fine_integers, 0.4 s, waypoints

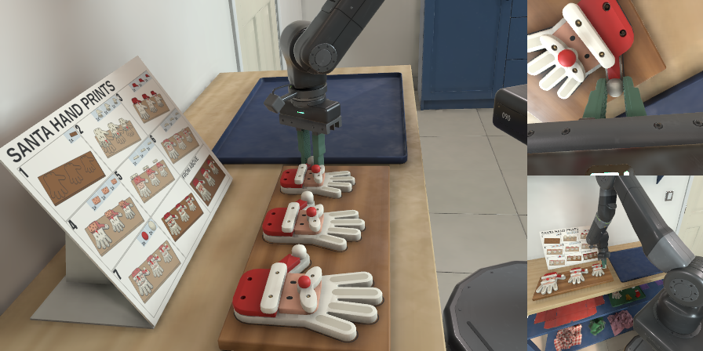R 595 -52 44, 0 0 -100, 59 -81 0, 20. Base. Camera 837 840 497, -14 -88 -46, -97 21 -10
59471,-5246,4414,-29841,-9729,-47,1963,0,0,0

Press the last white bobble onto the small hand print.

59454,-5293,5158,-29939,-9648,32,1402,7,-31,-2
